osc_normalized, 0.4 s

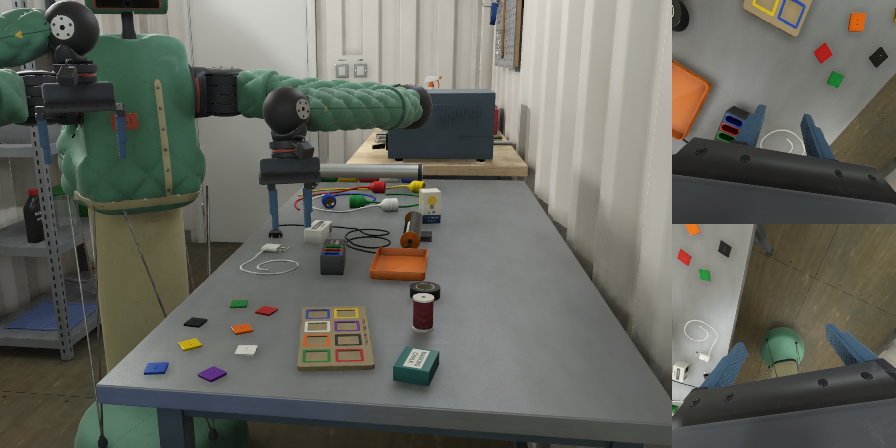R 684 -182 274, 0 0 -100, 0 -100 0, 110. L 778 159 129, 15 -5 -99, -24 -97 1, 50. Camera 1857 -264 429, -87 42 -25, 43 90 -2

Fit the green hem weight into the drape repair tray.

[-0.001, -0.004, -0.001, 0.000, 0.000, 0.000, -1.00, 0.165, -0.438, -0.275, -0.008, -0.101, -0.145, 0.09]
